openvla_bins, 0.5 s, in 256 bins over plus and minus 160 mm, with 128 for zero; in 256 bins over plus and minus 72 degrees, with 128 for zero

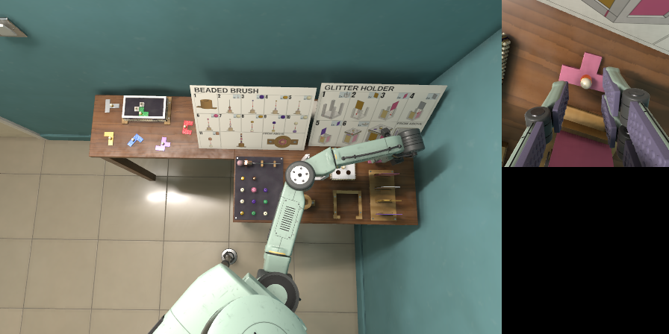R 496 -34 1279, -2 18 98, 94 -33 8, 30. Base. Camera 1296, 1 -18 -98

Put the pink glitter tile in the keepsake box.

127 127 128 128 128 128 64 128 128 128
